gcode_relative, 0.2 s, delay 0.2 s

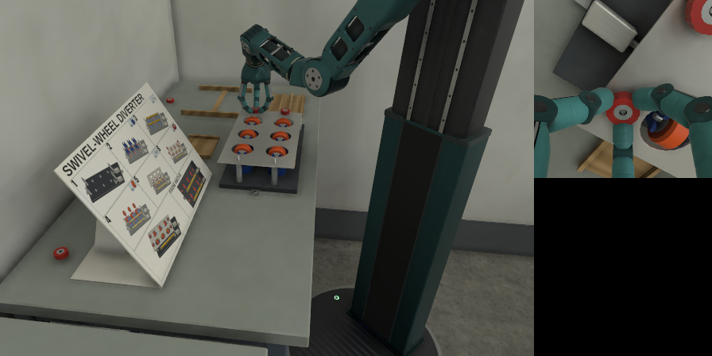R 58 -507 98, 0 0 -100, 65 76 0, 21, tips 0 -18 151, 15 9 151, -18 10 152. Base. Camera 805 467 632, -53 -65 -55, -78 63 1

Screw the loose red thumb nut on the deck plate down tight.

G91 G1 X0.8 Y-0.1 Z0.8 A-0.1 B-0.2 C-22.3 S19.8
M100 (thumb) 0.0 4.4 -4.2
M100 (index) -5.0 -3.0 -6.0
M100 (middle) 5.0 -3.0 -7.1
